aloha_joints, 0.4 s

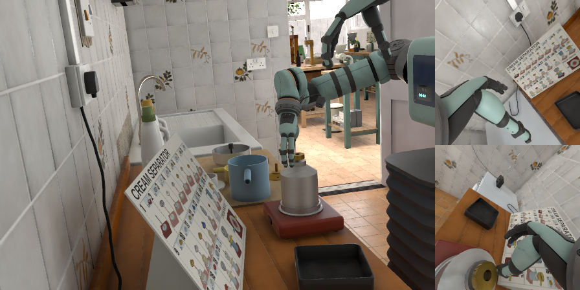R joints 66 31 -51 98 91 -83 33, 467 30 193, 0 0 -100, 47 88 0, 50, tips 4 10 104, 20 73 105, 5 73 105. L joints 78 93 -38 100 127 -108 64, 445 381 450, 0 0 -100, -100 0 0, 81, tips 13 10 103, 18 -89 104, 3 -90 105. Torso joints 377. Base. Camera 747 1065 502, -9 -97 -23, -99 12 -10
[1.362, 1.628, -0.668, 1.753, 2.209, -1.876, 1.120, 1.00, 0.013, 0.010, 0.103, 0.018, -0.089, 0.104, 0.003, -0.090, 0.105, 1.157, 0.539, -0.883, 1.702, 1.585, -1.455, 0.576, 0.63, 0.004, 0.010, 0.104, 0.020, 0.073, 0.105, 0.005, 0.073, 0.105, 0.377, 0.000, 0.000, 0.000]

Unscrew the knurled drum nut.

[1.368, 1.624, -0.671, 1.756, 2.209, -1.883, 1.129, 1.00, 0.013, 0.010, 0.103, 0.018, -0.089, 0.104, 0.003, -0.090, 0.105, 1.139, 0.573, -0.894, 1.805, 1.570, -1.464, 0.654, 0.66, 0.018, 0.007, 0.104, 0.020, 0.073, 0.105, 0.005, 0.072, 0.105, 0.377, 0.000, 0.000, 0.000]
